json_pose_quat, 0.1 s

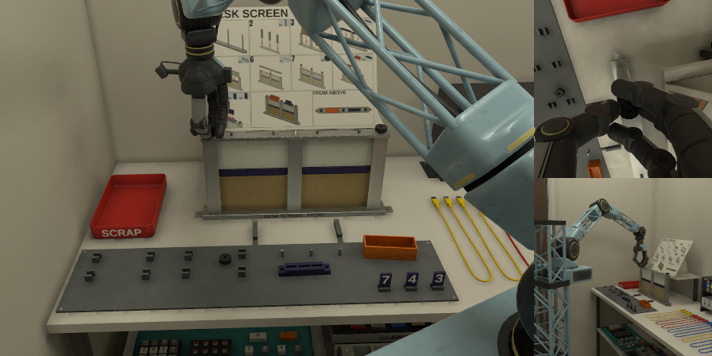R 914 76 240, 5 -4 -100, 78 -63 7, 20, tips 0 -15 174, 30 -5 171, 0 29 179, -30 -9 171. Base. Camera -116 449 761, 76 -39 -52, -46 -89 -1
{"arm": {"position": [0.914, 0.076, 0.240], "rotation": [0.030, 0.902, 0.431, 0.015], "gripper": 0.020, "thumb": [0.000, -0.015, 0.174], "index": [0.030, -0.005, 0.171], "middle": [0.000, 0.029, 0.179], "ring": [-0.030, -0.009, 0.171]}, "base": [0.000, 0.000, 0.000]}

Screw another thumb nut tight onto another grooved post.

{"arm": {"position": [0.916, 0.075, 0.240], "rotation": [0.031, 0.914, 0.404, 0.014], "gripper": 0.006, "thumb": [0.000, 0.008, 0.163], "middle": [0.000, 0.004, 0.170]}}
